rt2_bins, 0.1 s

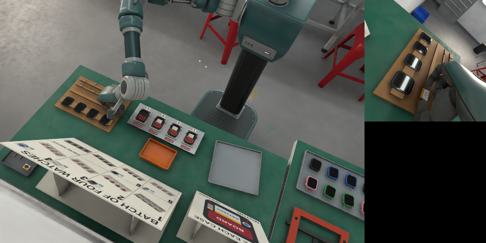R 574 -325 4, -1 0 -100, 7 -100 0, 16, tips 17 25 106, 17 68 107, 6 44 74, -10 40 66, -21 39 60. Base. Camera 892 92 827, -45 -19 -87, -53 85 9

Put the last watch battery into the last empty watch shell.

0 128 128 128 128 128 128 220 128 130 128 128 126 128 128 128 128 128 128 128 128 128 128 128 128 128
